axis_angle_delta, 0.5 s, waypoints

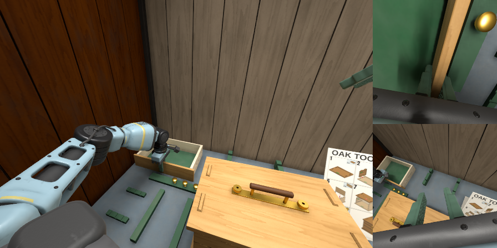R 662 -103 532, 46 51 -72, 75 -67 0, 34. L 558 480 32, 0 0 -100, -98 -21 0, 12. Base. Head 33 27. Camera 124 49 606, 75 48 -45, 54 -84 0

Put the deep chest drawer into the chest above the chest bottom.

right position: 0.0 0.0 0.0
left position: 1.6 -3.1 9.3; rotation: -0.07 0.98 -0.19 0.1; gripper: 0.0
base: -0.1 0.0 0.0
head: -0.1 0.1
